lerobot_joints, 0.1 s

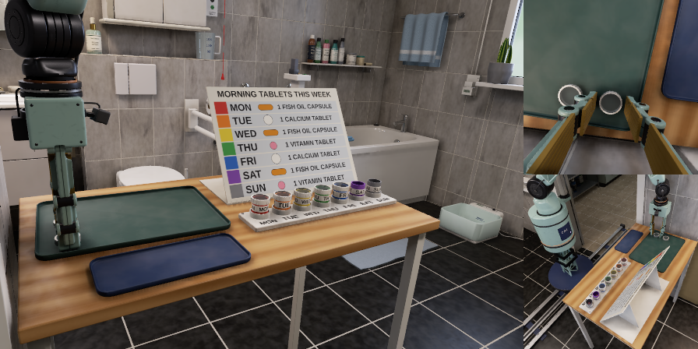R joints -23 51 99 0 30 -66, 770 320 31, 0 0 -100, -100 1 0, 55. Torso joints 151. Camera 52 356 356, 81 -50 -30, -51 -86 6
{"j1.pos": -23.5, "j2.pos": 50.9, "j3.pos": 99.1, "j4.pos": -0.5, "j5.pos": 30.1, "j6.pos": -65.7, "grip.pos": 31, "t1.pos": 150.6}

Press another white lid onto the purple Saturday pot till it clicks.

{"j1.pos": -23.5, "j2.pos": 51.0, "j3.pos": 99.1, "j4.pos": -0.5, "j5.pos": 30.0, "j6.pos": -65.7, "grip.pos": 8, "t1.pos": 150.6}
